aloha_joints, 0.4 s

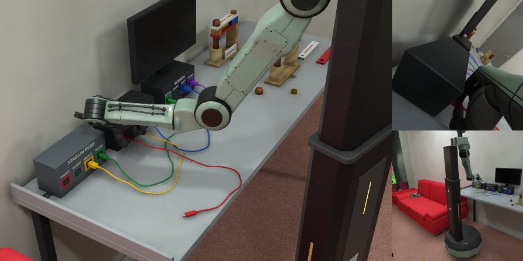R joints -37 25 64 -44 -107 105, 570 175 36, 2 -17 -98, 24 -95 17, 0, tips 21 42 127, 25 67 129, 8 54 76, -13 51 68. Torso joints 720. Base. Camera -641 1056 1073, 60 -58 -56, -70 -72 0
[-0.642, 0.438, 1.122, -0.770, -1.864, 1.840, 0.00, 0.021, 0.042, 0.127, 0.025, 0.067, 0.129, 0.008, 0.054, 0.076, -0.013, 0.051, 0.068, 0.720, 0.000, 0.000, 0.000]

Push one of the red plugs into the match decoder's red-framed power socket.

[-0.629, 0.503, 1.016, -0.750, -1.873, 1.908, 0.00, 0.028, 0.068, 0.113, 0.030, 0.043, 0.113, 0.008, 0.053, 0.076, -0.013, 0.050, 0.068, 0.720, 0.000, 0.000, 0.000]
